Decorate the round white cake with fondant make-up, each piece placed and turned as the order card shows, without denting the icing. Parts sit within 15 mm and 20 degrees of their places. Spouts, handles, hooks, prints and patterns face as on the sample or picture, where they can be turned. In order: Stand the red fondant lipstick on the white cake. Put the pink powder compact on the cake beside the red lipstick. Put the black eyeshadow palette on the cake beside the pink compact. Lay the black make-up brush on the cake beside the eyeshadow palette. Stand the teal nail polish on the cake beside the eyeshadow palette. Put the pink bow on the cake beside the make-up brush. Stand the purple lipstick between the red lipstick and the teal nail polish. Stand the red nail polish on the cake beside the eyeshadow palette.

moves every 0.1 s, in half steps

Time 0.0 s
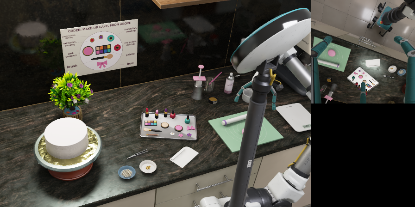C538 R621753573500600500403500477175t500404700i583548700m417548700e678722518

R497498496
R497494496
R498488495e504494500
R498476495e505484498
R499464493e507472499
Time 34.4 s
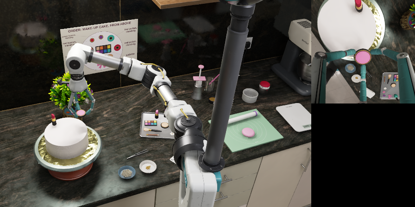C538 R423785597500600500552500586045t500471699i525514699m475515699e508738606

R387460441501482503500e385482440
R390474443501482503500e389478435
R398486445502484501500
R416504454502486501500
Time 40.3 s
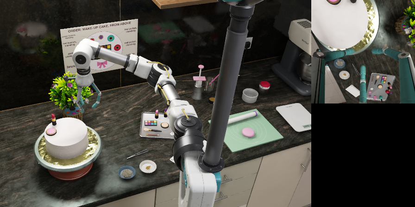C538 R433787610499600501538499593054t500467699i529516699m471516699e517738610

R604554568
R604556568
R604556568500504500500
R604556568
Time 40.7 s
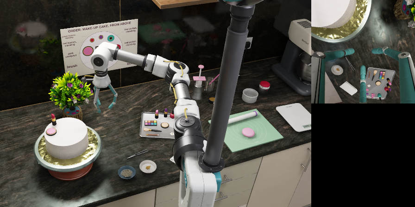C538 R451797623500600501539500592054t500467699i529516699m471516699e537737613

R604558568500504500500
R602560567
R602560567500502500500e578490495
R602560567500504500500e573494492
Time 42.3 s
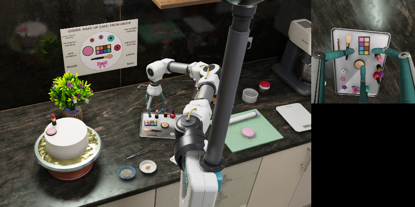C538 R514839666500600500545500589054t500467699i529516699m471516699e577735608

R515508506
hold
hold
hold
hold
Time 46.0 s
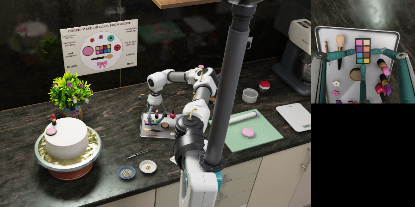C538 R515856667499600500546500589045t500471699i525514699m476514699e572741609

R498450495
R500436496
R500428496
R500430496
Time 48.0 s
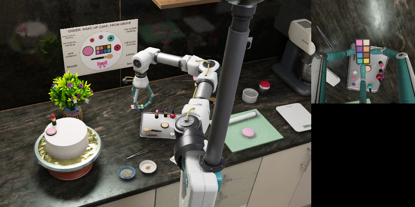C538 R493815650500600500538500593044t500471699i525514699m476514699e573730608

R403442422500490500500
R402446421500490500500
R401450419498490499500
R401452419498490499500m502497499
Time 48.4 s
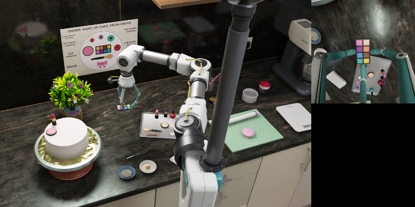C538 R475806637500600500532500595044t500471699i525514699m476514699e563731611

R399454418500490500500
R398456420500490500500
R399460418499490502500
R398462420499492502500
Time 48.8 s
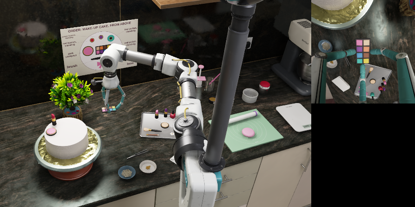C538 R457799623500600500526500597044t500471699i524514699m475513699e548734613

R399466418500492500500
R397468417500490500500
R398472415500490500500
R397476417500490500500
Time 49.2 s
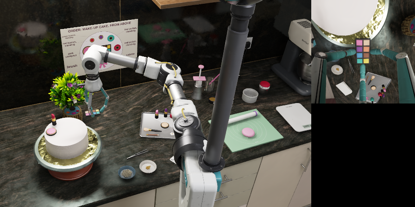C538 R440795611501600500521500598044t500471699i524514699m475513699e528738612

R399480418502490501500i497496498m504499499e389514474
R402488420502492501500e395510468
R410496426501492503500e406502467
R425504437499494502500e420504468
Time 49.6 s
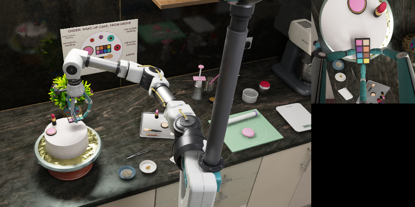C538 R420793596501600500515500599044t500471699i525513699m476514699e509740607

R443510451499494502500e442510473
R462514466e460512481
R477514476e477510488
R491508488502498501500e489506494
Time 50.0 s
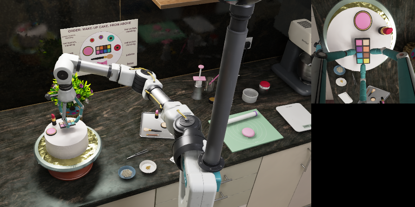C538 R413795590500600499513500599044t500471699i525513699m476514699e500742603

Ri496498500m502497500e496500498
R502498496
hold
hold
hold
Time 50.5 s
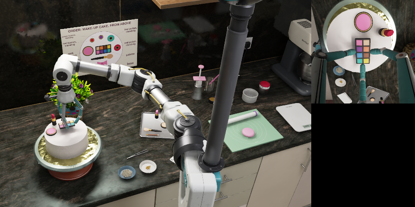C538 R413796590500600500513500599044t500471699i525514699m475513699e499741602

hold
R505496498
R507496499
hold
hold
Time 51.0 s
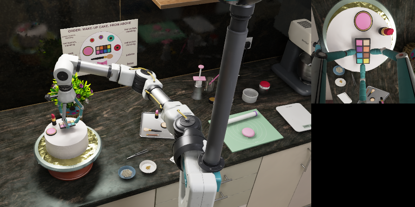C538 R413796590500600500513500599044t500471699i525514699m475513699e500741603

Rm504498499
hold
hold
R501504494500502500500
R499512493
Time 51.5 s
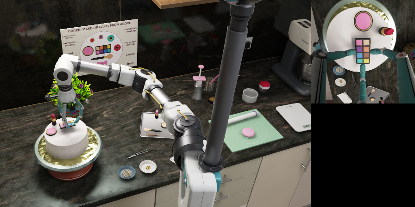C538 R413796590500600500513500599044t500471699i525514699m475513699e500741603

R499520493500504500500
R500522496
R504520497
R504514497
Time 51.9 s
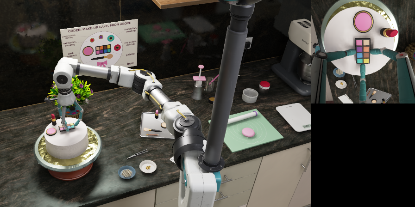C538 R413800589500600500515500599044t500471699i525514699m475513699e500743602

R504506497
hold
hold
hold
R504498497t500502500i498498500m502499500
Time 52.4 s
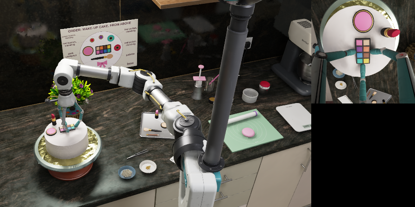C538 R413801589500600500515500599044t500471699i525514699m475513699e500743603

Rt500501500i500500501m500500501
Rt500499500i501500500m499500500
Rt500498500i501501500m498501500
R502496496t500497500i502501499m498501499
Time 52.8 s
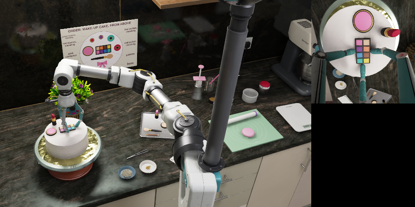C538 R413802589500600500515500599047t500469699i526514700m474514700e500743603

Rm498501500
Ri502501500m498501500
Rm498501500
R504490497i501501500m499501500
R504478497
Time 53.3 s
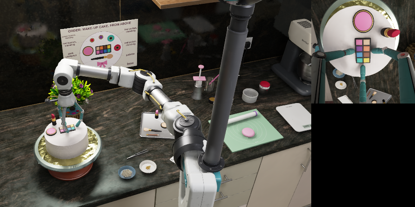C538 R413801589500600500515500599052t500467699i528516700m471516699e500743603

R512464502m500501500
R526452512
R549452527
R576460544
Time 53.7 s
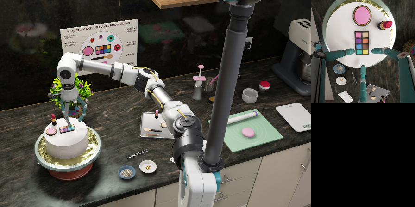C538 R418794592500600500515500599053t500467699i529516699m472516699e503741604

R597476557
R609490564
R611506565498498499500
R609516564
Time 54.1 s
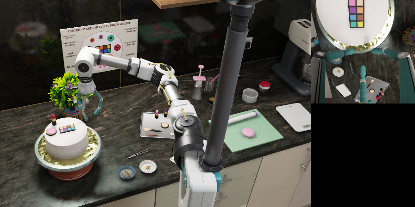C538 R436793604500600500514500599053t500467699i529516699m472516699e521739610

R607526563
R607534563
R605540562
R604546561500498500500e604482502
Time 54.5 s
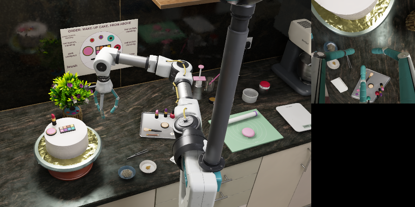C538 R455800615500600500514500599053t500467699i529516699m472516699e541735613

R602552560
R598556558
R598560558
R595564556
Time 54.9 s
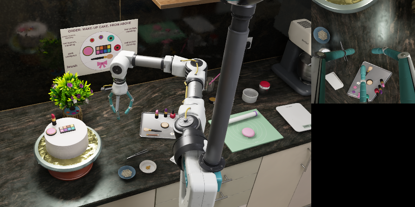C538 R472810626500600500513500599053t500467699i529516699m472516699e558732612

R595568556
R591570554e558492486
R591572554500498500500e548498487
R589574553e542506489
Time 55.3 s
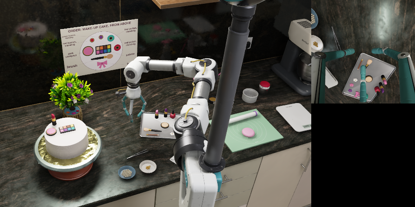C538 R488823636500600499512501599053t500467699i529516699m472516699e570729609

R586576551
R584578550
R581578548
R574574545
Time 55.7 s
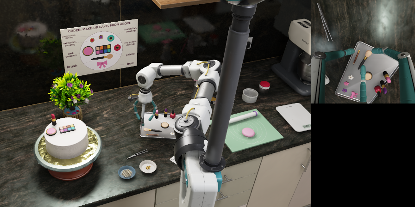C538 R503838645500600499512501599053t500467699i529516699m472516699e576730607

R562564536
R551550528502498501500e504520500
R537538520e502520501
R529528514e499518502
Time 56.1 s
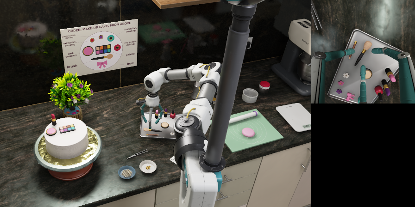C538 R512847651500600500511500599053t500467699i529516699m472516699e579732607

R519518508e496516503
R510508503501500498500
hold
hold
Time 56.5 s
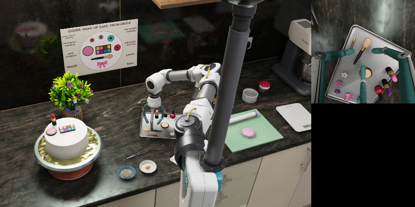C538 R513849652500600500511500599053t500467699i529516699m472516699e579733607

hold
R500498496
hold
R497500494
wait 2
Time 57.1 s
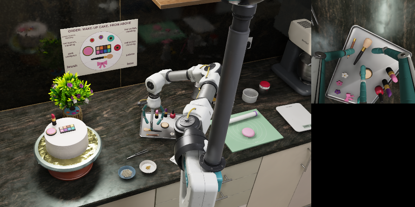C538 R513849652500600500511500599053t500467699i529516699m472516699e579733607

hold
hold
R499498497t500505500i495497500m505497500
R499500497t500511500i490495500m510494500
R499502497t500512500i490494500m510494500
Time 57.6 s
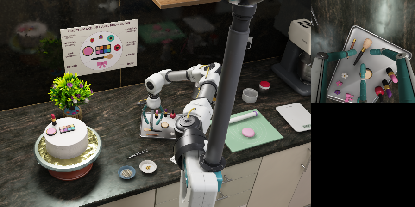C538 R513850652500600500511500599037t500476699i522513699m478512700e578733607

R499506497t500502499i497499499m503498499
R501512498t500504499i494497498m506497498
R501518498500502500500t500503500i497498500m503499500
R501522498t500504500i496497500m504498500
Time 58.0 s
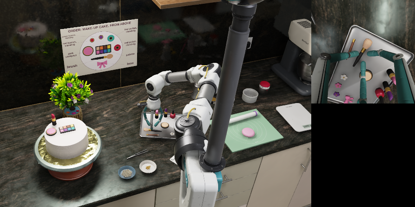C538 R513852652500600500512500599024t500481699i516509699m484509699e577734607

R499524497t500502500i497498500m503498500
R497522496t500500501i500500501m500500501
R499520497t500503499i497498499m503498499
R500516496t500500501i502501501m498501501
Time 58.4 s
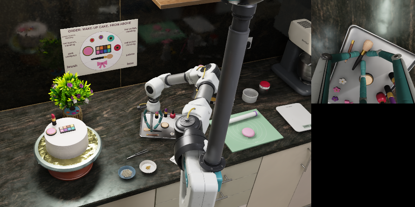C538 R513857652501600500512500599019t500483699i514508699m486508699e575735608

R500510496
R500506496
hold
hold
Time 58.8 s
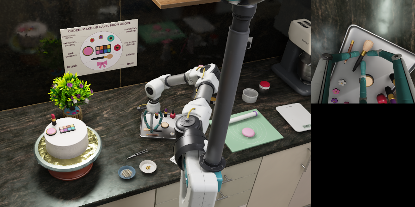C538 R513858652500600500512500599023t500482700i516509699m484509700e575735608

Rt500504500i498499500m502498500
Rt500506500i496498500m504497500
hold
Rt500501500i496498500m505497500
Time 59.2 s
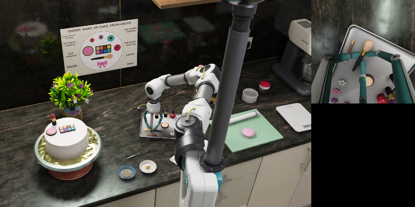C538 R513858652500600500512500599017t500486700i513508700m486508700e575735608

Ri495497500m505497500
Rm506497500
Ri495497499m506497499
Ri494497499m506497499
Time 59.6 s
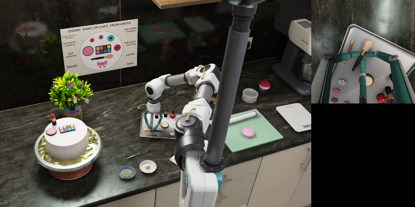C538 R513858652500600500512500599013t500485700i510506700m490506700e575735608

Ri494497499m506497499
hold
Ri495496499m506497499
Ri495496499m506496499
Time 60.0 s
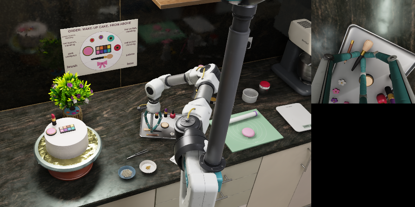C538 R513858652500600500512500599010t500484700i508505700m493505700e575735608

Ri495496499
Rt500505498i495497498m504497498
Rt500507498i494496497m506496497
R500498496
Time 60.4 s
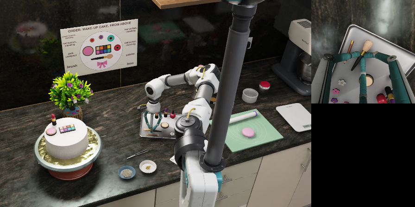C538 R513858652500600500512500599007t500485700i506504700m494504700e575735608

R500492496
R500488496
R499482497
R500474496
